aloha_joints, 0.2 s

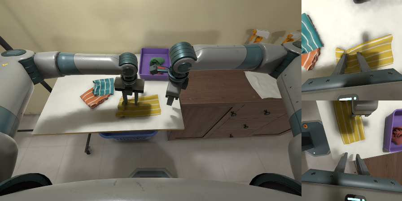R joints 79 31 -87 127 74 -94 20, 480 -93 930, 11 0 -99, 96 -26 10, 34. L joints 76 28 -94 112 73 -89 81, 518 105 846, 0 8 -100, -6 -100 -8, 41. Torso joints 732. Base. Head 0 56. Camera 127 0 1445, 56 0 -83, 0 -100 0
[1.319, 0.496, -1.646, 1.951, 1.276, -1.553, 1.422, 0.32, 1.373, 0.538, -1.519, 2.216, 1.292, -1.640, 0.354, 0.27, 0.732, 0.000, 0.000, 0.000, 0.000, 0.977]

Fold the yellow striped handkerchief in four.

[1.318, 0.514, -1.645, 1.958, 1.275, -1.551, 1.412, 0.36, 1.373, 0.538, -1.519, 2.216, 1.292, -1.640, 0.354, 0.27, 0.732, 0.000, 0.000, 0.000, 0.003, 0.975]
